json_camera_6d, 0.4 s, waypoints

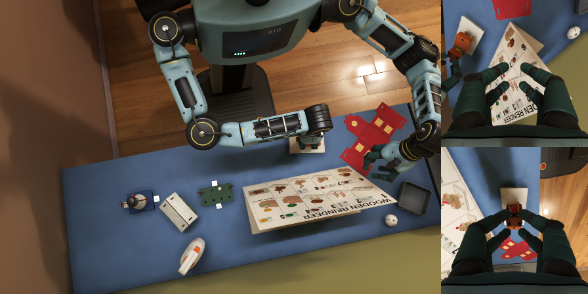R 287 -35 1027, 13 17 98, -2 -98 18, 12, tips 18 -14 131, 19 14 131, -19 14 131, -19 -14 131. L 456 60 904, -19 37 91, 67 72 -16, 17, tips 18 17 131, 19 -16 131, -19 -17 131, -19 16 131. Base. Camera 1869, 0 -18 -98
{"right": {"position": [0.287, -0.035, 1.027], "rotation": [-0.991, 0.045, 0.122, -0.023, -0.984, 0.177], "gripper": 0.012, "thumb": [0.018, -0.014, 0.131], "index": [0.019, 0.014, 0.131], "middle": [-0.019, 0.014, 0.131], "ring": [-0.019, -0.014, 0.131]}, "left": {"position": [0.456, 0.060, 0.904], "rotation": [0.717, -0.580, 0.387, 0.671, 0.725, -0.156], "gripper": 0.017, "thumb": [0.018, 0.017, 0.131], "index": [0.019, -0.016, 0.131], "middle": [-0.019, -0.017, 0.131], "ring": [-0.019, 0.016, 0.131]}, "base": [0.000, 0.000, 0.000]}

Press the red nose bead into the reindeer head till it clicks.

{"right": {"position": [0.288, -0.035, 1.029], "rotation": [-0.991, 0.038, 0.131, -0.015, -0.984, 0.176], "gripper": 0.001, "thumb": [0.018, -0.006, 0.131], "index": [0.019, 0.007, 0.131], "middle": [-0.019, 0.008, 0.131], "ring": [-0.019, -0.007, 0.131]}, "left": {"position": [0.456, 0.060, 0.904], "rotation": [0.717, -0.580, 0.387, 0.671, 0.725, -0.157], "gripper": 0.017, "thumb": [0.018, 0.017, 0.131], "index": [0.019, -0.016, 0.131], "middle": [-0.019, -0.017, 0.131], "ring": [-0.019, 0.017, 0.131]}, "base": [0.000, 0.000, 0.000]}
